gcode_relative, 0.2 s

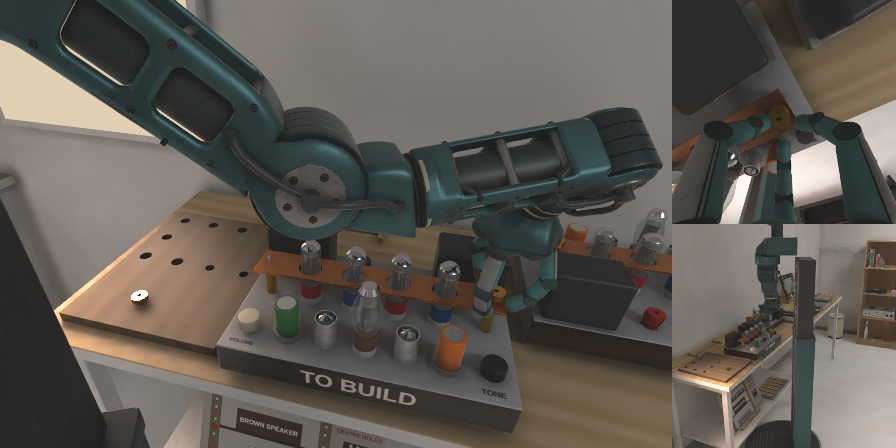R 100 -502 138, 1 1 -100, -100 -8 -1, 31, tips 0 -25 153, 20 12 152, -20 12 152. Base. Camera -251 -203 497, 83 -19 -52, -21 -98 2

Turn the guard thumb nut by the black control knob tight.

G91 G1 X8.9 Y-2.4 Z0.0 A0.0 B0.0 C0.0 S29.6
M100 (index) 0.1 0.7 0.9
